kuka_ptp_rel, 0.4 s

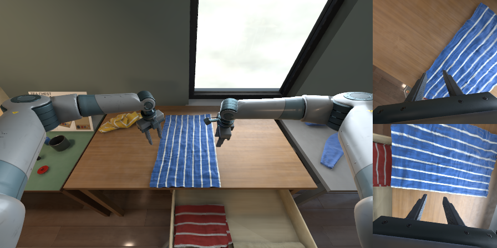R joints 85 36 -105 106 70 -71 -14, 616 -173 969, 18 -1 -98, 98 -2 18, 52. L joints 82 33 -100 94 82 -76 -74, 625 173 966, 0 0 -100, 69 -72 0, 52. Torso joints 852. Base. Head 0 45. Camera 139 0 1579, 70 0 -71, 0 -100 0

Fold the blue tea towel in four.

R: PTP_REL {A1 0.42, A2 -2.75, A3 1.95, A4 -10.02, A5 7.67, A6 -0.96, A7 -8.90}
L: PTP_REL {A1 0.55, A2 -2.37, A3 1.13, A4 -6.30, A5 1.69, A6 -0.98, A7 9.68}
